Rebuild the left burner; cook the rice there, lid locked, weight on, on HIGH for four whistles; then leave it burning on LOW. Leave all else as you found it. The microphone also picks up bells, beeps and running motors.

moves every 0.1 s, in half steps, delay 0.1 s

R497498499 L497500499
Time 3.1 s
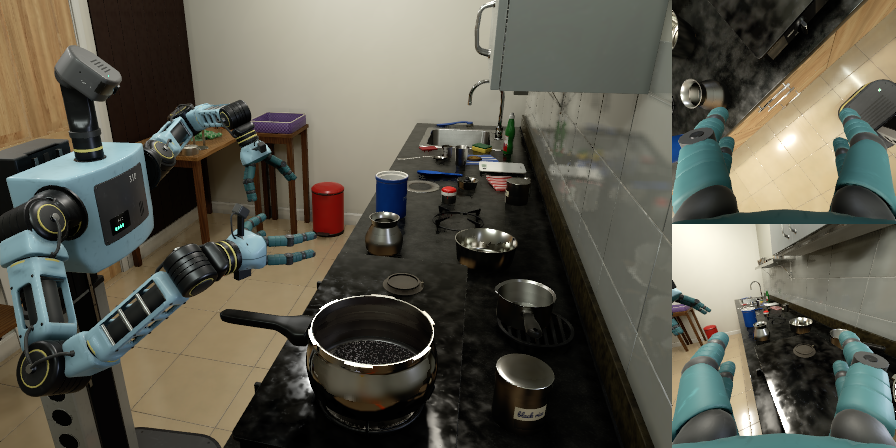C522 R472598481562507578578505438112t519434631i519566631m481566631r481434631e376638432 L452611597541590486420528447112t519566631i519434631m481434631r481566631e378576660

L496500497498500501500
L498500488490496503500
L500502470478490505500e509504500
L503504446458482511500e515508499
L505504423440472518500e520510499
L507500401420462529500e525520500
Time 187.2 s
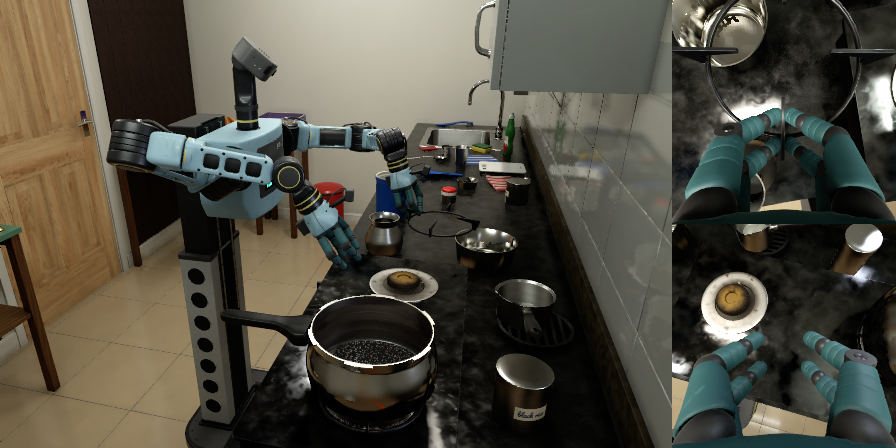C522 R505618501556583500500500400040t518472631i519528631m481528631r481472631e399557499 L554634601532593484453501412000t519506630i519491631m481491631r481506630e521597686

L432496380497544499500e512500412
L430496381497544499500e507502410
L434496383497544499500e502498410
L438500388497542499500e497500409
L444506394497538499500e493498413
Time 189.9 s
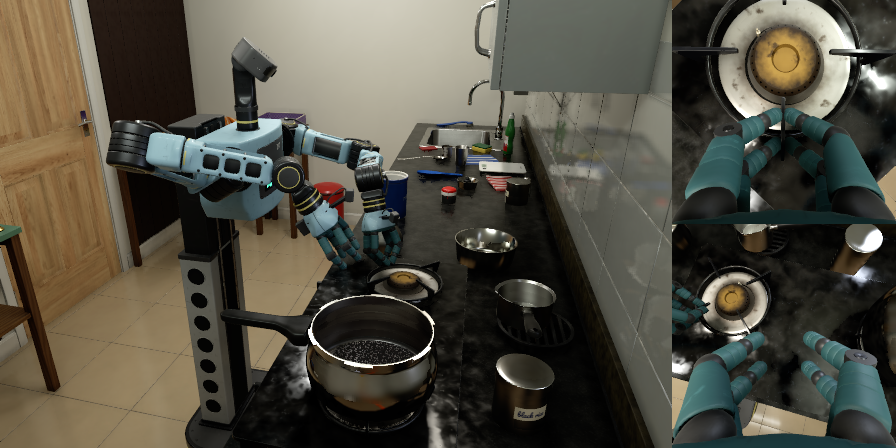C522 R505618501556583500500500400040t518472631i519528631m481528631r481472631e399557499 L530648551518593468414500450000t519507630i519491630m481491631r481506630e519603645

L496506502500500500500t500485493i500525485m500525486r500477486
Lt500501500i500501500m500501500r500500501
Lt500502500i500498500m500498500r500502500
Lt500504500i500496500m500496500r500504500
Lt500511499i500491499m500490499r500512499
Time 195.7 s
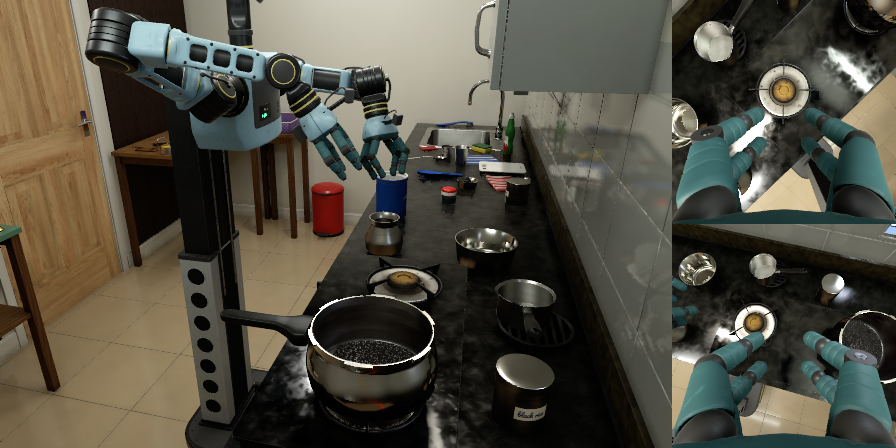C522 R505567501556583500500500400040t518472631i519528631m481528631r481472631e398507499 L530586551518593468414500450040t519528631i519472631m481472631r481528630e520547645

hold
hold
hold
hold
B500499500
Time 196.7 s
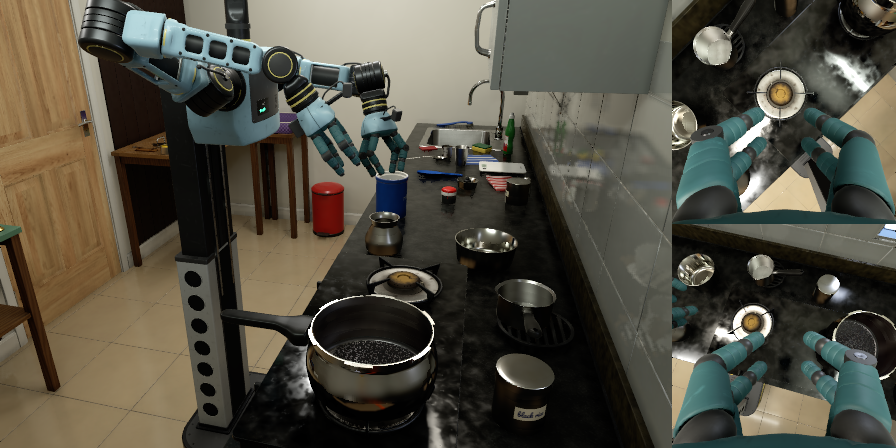C522 R503565497556583500500500400040t518472631i519528631m481528631r481472631e397504495 L528584547518593468414500450040t519528631i519472631m481472631r481528630e518544640

B498459500
B497454500
B497450500
B496446500
B496443500
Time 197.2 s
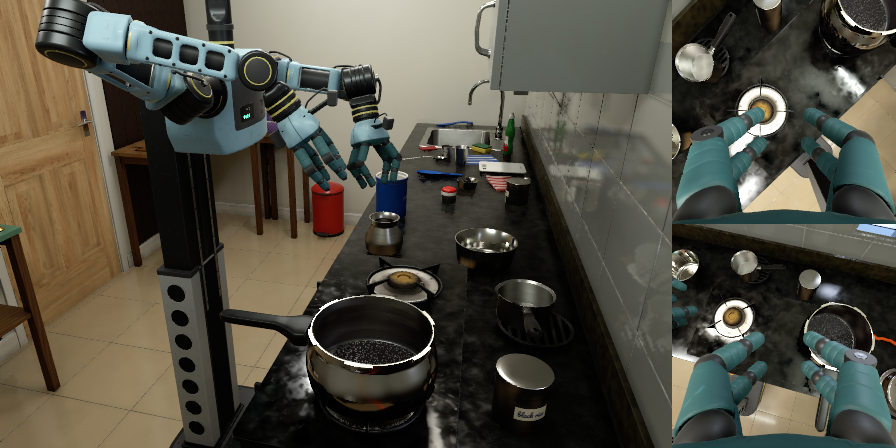C522 R496565474556583500500500400040t518472631i519528631m481528631r481472631e391504474 L521584524518593468414500450040t519528631i519472631m481472631r481528630e512544620

B496441500
B496440500
B496439500
B496440500
B496443499
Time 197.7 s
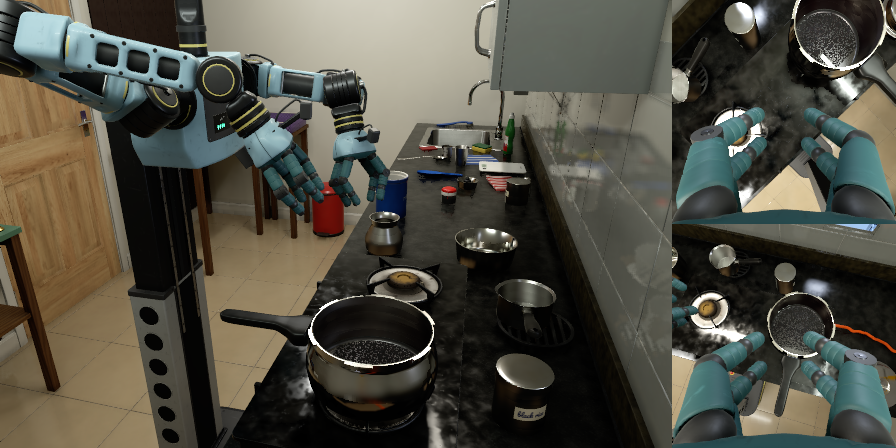C522 R486565444556583500500500400040t518472631i519528631m481528631r481472631e381504445 L511584494518593469414500450040t519528631i519472631m481472631r481528630e502544591

B496446499
B497449500
B497453501
B498459500
B498465500
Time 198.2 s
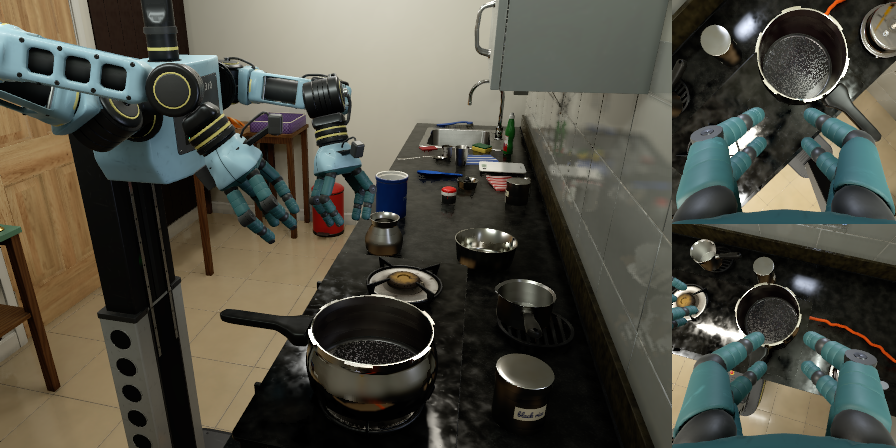C522 R478565421556583500500500400040t518472631i519528631m481528631r481472631e373504419 L503584471518593469414500450040t519528631i519472631m481472631r481528630e494544565

B498472500
B498478500
B499486500
B500493500
hold
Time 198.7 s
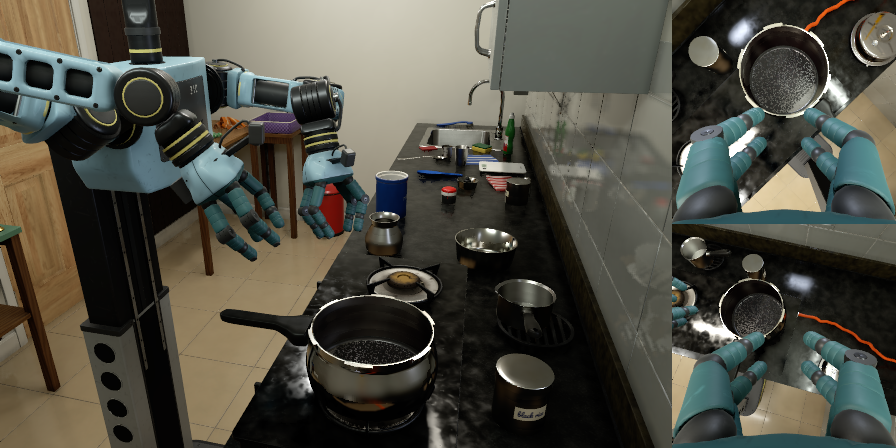C522 R474565407556583501500500400040t518472631i519528631m481528631r481472631e368503406 L499584458518593469414500450040t519528631i519472631m481472631r481528630e489544552

hold
hold
hold
hold
hold
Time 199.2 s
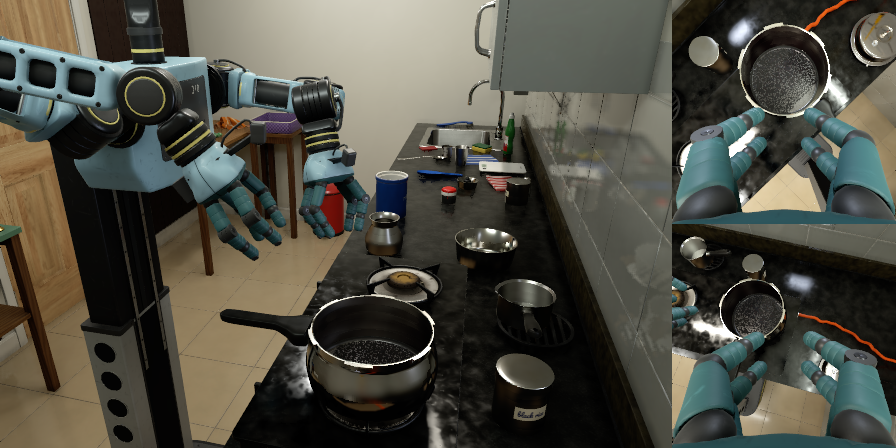C522 R474565408556583500500500400040t518472631i519528631m481528631r481472631e368504406 L500584458518593468414500450040t519528631i519472631m481472631r481528630e489544551

hold
hold
hold
hold
hold
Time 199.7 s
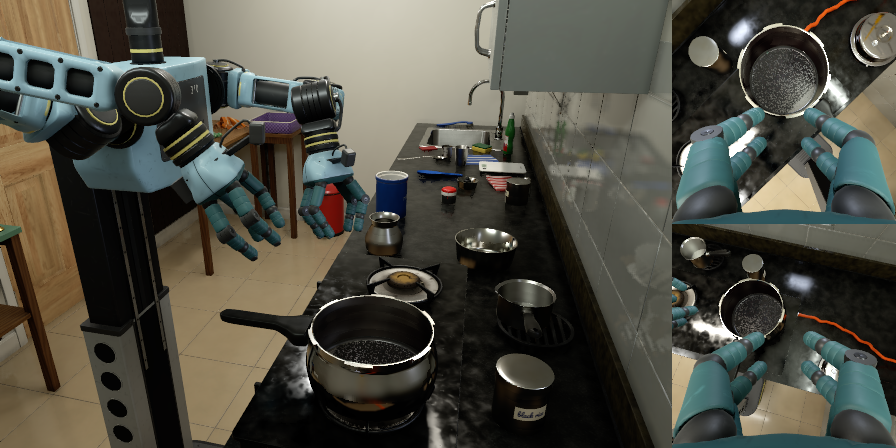C522 R474565408556583500500500400040t518472631i519528631m481528631r481472631e368504406 L499584458518593468414500450040t519528631i519472631m481472631r481528630e489544551

hold
R497498504
R505498509508504498500
R516498521524510494500
R534498534545520487500e516526478
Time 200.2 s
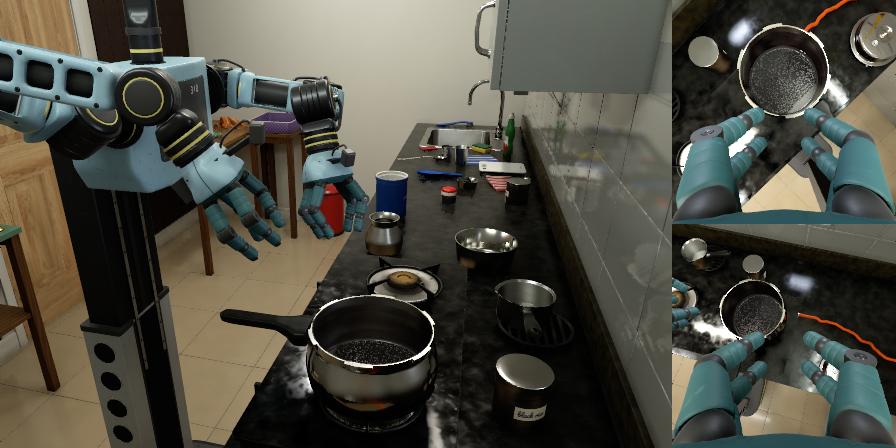C522 R475565408556583502499503400040t518472631i519528631m481528631r481472631e368504405 L499584458518593469414500450040t519528631i519472631m481472631r481528630e489544551

R549494546570532483500e523536470
R566486553594546482500e530550462
R583476554622558483500e537568455
R599466545646570486500e545586452
R611462525673582493500e552604452
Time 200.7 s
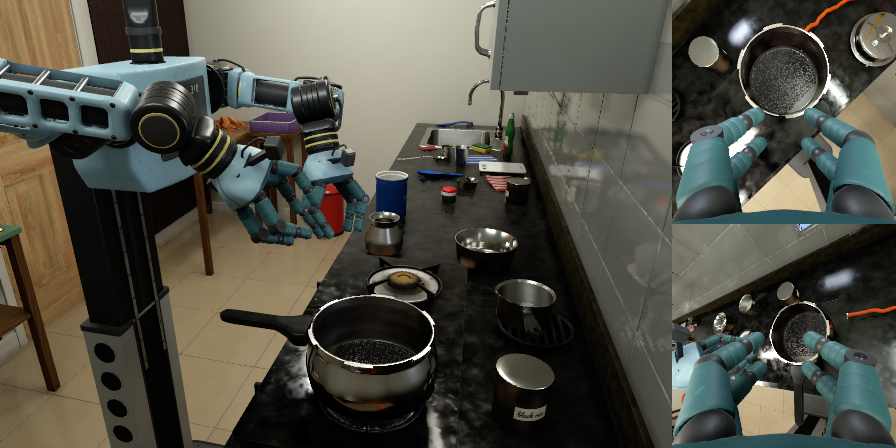C522 R488563418569566530476560424040t518472631i519528631m481528631r481472631e373512399 L499584458518593468414500450040t519528631i519472631m481472631r481528630e489544551

R618462496695592501500
R622466470721598512500
R615466457739596521500
R600462463747586526500
R581460478748570528500e556618502
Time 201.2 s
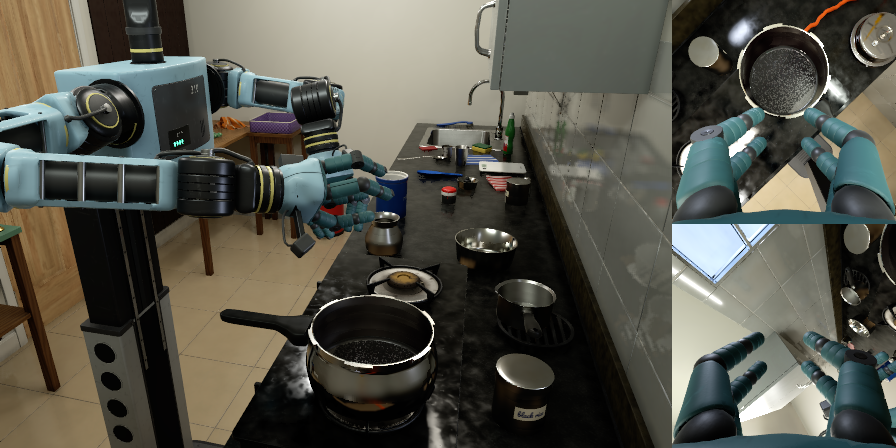C522 R513554415593513534466564569040t518472631i519528631m481528631r481472631e384535391 L499584458518593469414500450040t519528631i519472631m481472631r481528630e489544551

R562466492746556528500e557608510
R547480507746546528500e557602518
R536502522743540532500e560596525
R527532529734540537500e563588530
R516562526719548543500e563586537
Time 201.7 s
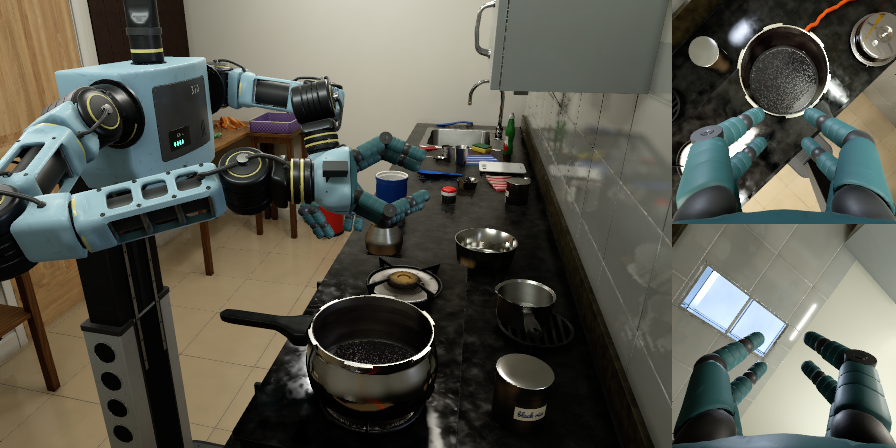C522 R525549414600504503502412547040t518472631i519528631m481528631r481472631e395557393 L499584458518593468414500450040t519528631i519472631m481472631r481528630e489544551

R501594506698562549500e558580542
R483618482671576554500
R464634467643586560500
R446634465618588560500
R435626476597584560500e535552545
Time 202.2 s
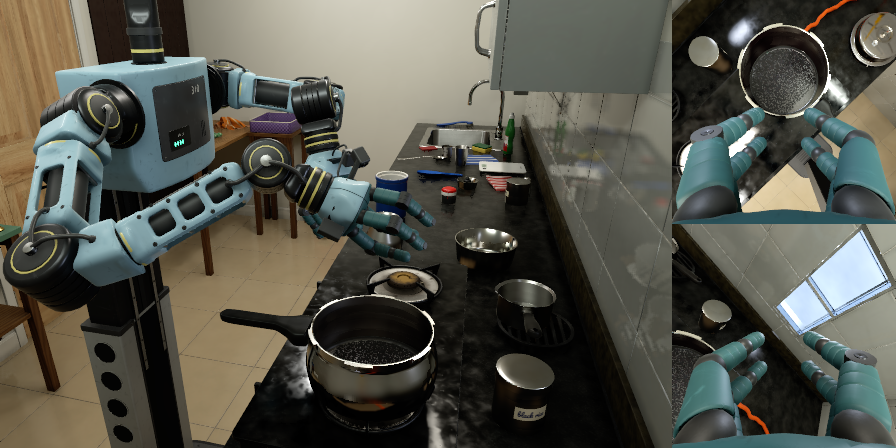C522 R525569412589543488523434429040t518472631i519528631m481528631r481472631e406573401 L499584458518593469414500450040t519528631i519472631m481472631r481528630e489544551

R430610487581578555500e530544543
R432592500565570550500e528538540
R438572506552558543500e523528531
R447554510537546535500e519522524
R461534507525532525500
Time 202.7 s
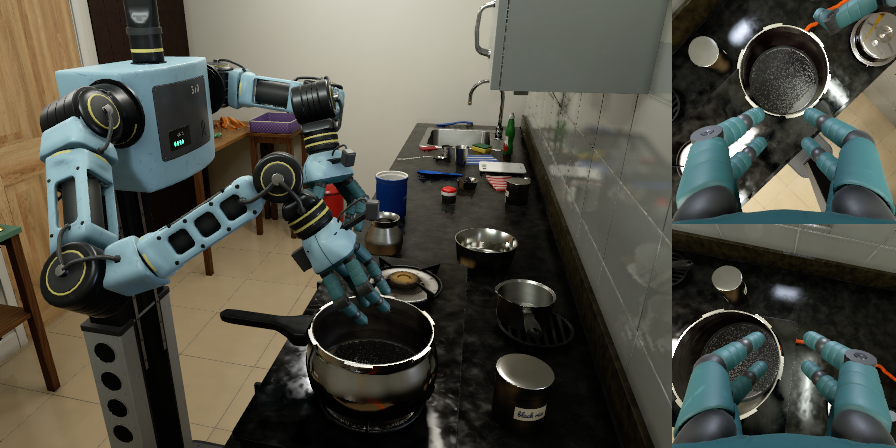C522 R510594410555583487485494401040t518472631i519528631m481528631r481472631e411582410 L499584458518593469414500450040t519528631i519472631m481472631r481528630e489544551

R475518504512520514500
hold
hold
hold
R499498503
hold
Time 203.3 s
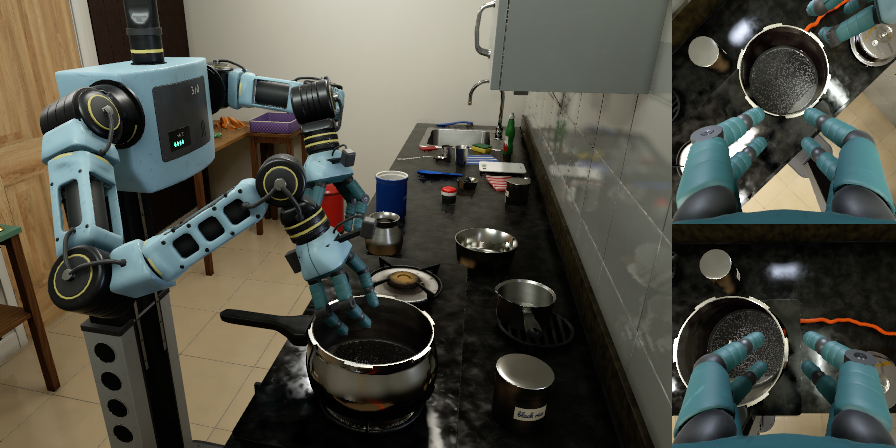C522 R505598410546588488474500403040t518472631i519528631m481528631r481472631e412584412 L499584458518593468414500450040t519528631i519472631m481472631r481528630e489544551

hold
hold
hold
R498498505
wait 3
R499502503 L502504504500496500500
R499510503 L506510503499490498500
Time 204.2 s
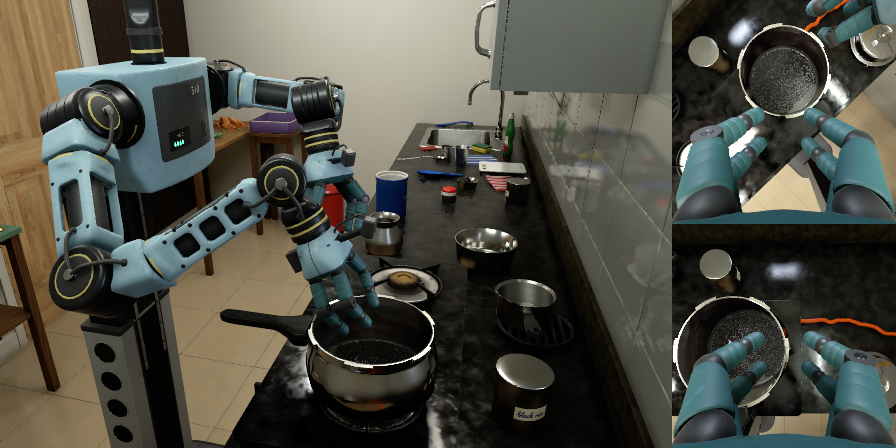C522 R506598410546588488474500403040t518472631i519528631m481528631r481472631e413584412 L499584458518593468414500450040t519528631i519472631m481472631r481528630e489544551

R499524503501500502500 L515522503498480496500
R497534504 L522530504495470496500
R497540504 L528536506495464496500
R498542505 L530540505495460496500
R497536504 L530542505497460495500
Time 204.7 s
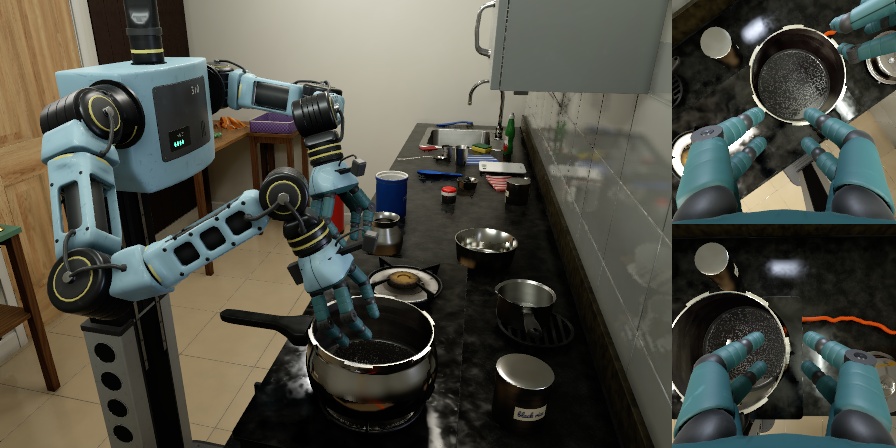C522 R506604410545589488474500403040t518472631i519528631m481528631r481472631e411586413 L504590458526592471424501435040t519528631i519472631m481472631r481528630e489546551

R497526504 L531544504497458495500
L531542504496458493500
L531544504494458494500
R499500503 L530542505494460494500e489512479
L530542505495460496500
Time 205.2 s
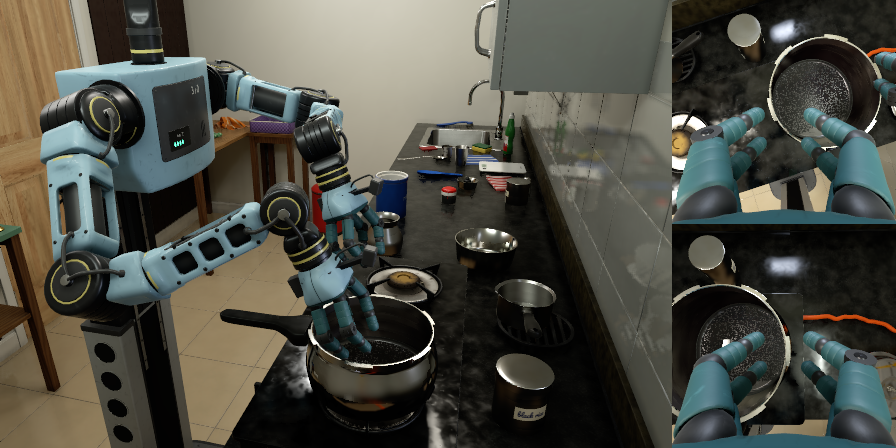C522 R506608411545589488474500403040t518472631i519528631m481528631r481472631e409587414 L511599458537590478447501415040t519528631i519472631m481472631r481528630e487550548

L530542505497460495500
L530540505497462495500
L522530504497470495500
L515520503496478497500
L508512503498488496500
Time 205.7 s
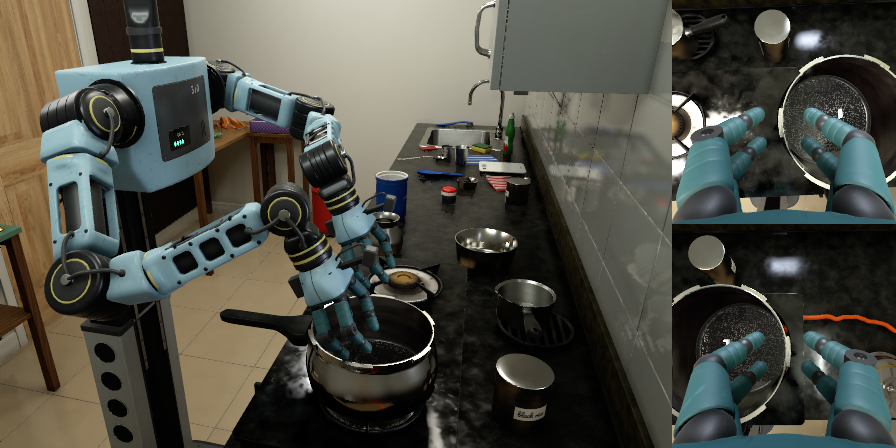C522 R506608411545589488474500403040t518472631i519528631m481528631r481472631e409587414 L517607459544589486469501405040t519528631i519472631m481472631r481528630e484553543

L502504504499494498500
hold
hold
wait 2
R497506504 L499506503
R497516504 L500516504
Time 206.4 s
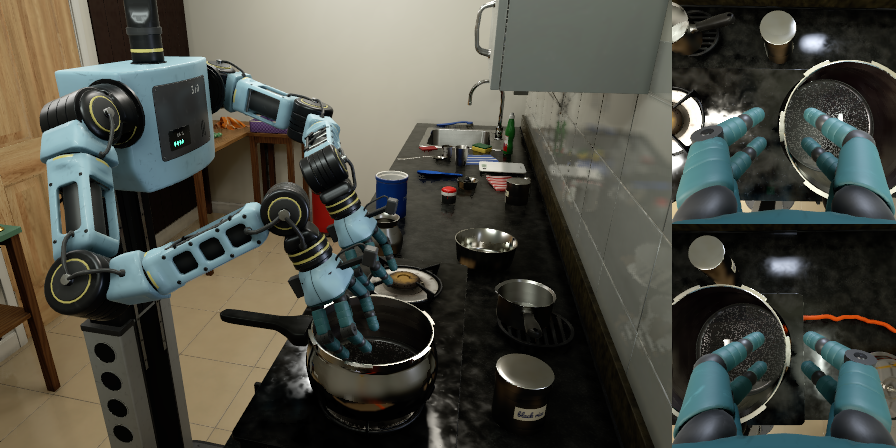C522 R506608411545589488474500403040t518472631i519528631m481528631r481472631e409587414 L518608459546588488475500403040t519528631i519472631m481472631r481528630e483554541

R497532504 L500534504500502500500
R498546501 L500548504
R496556502 L500556504
R496556502 L500556504
R496550502500502500500 L497550504e489516492
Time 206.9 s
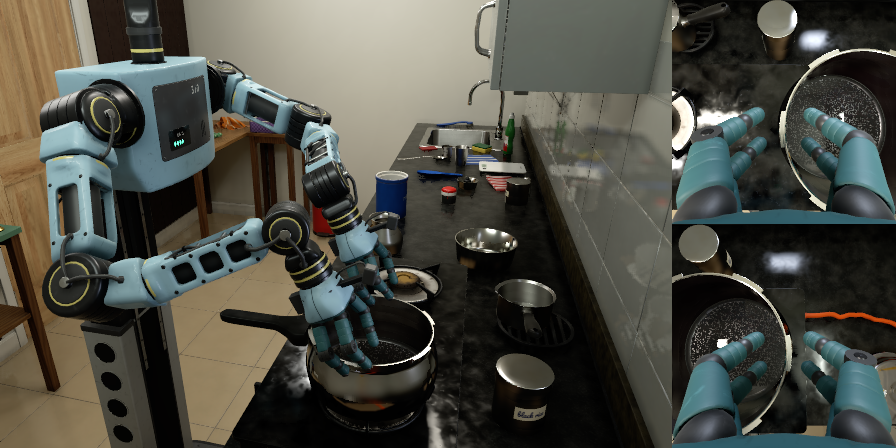C522 R506617411545589488474500403040t518472631i519528631m481528631r481472631e407589415 L519617459545588488474500403040t519528631i519472631m481472631r481528630e482557541

R497540504t500505500i500495500m500496500r500504500 L497540504t500495500i500505500m500504500r500496500
R497528504 L497528504
R497516504t500505500i500495500m500496500r500504500 L497518504m500504500
R499506503t500505500i500495500m500496500r500504500 Lt500496500i500504500m500504500r500496500
R499502503t500505500i500495500m500496500r500504500 Lt500496500i500504500m500504500
